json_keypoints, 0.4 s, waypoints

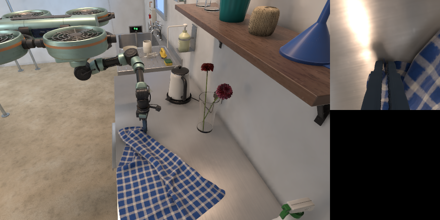R 372 -298 14, 0 -2 -100, -30 -95 2, 8. Camera 310 -1120 784, 17 77 -61, 98 -22 -1
{"arm": {"points": [372.1, -296.1, 133.6, 376.0, -285.1, 13.4, 367.7, -311.3, 13.9]}}

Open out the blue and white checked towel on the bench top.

{"arm": {"points": [369.4, -302.4, 131.7, 372.5, -293.5, 11.5, 365.6, -315.1, 11.9]}}
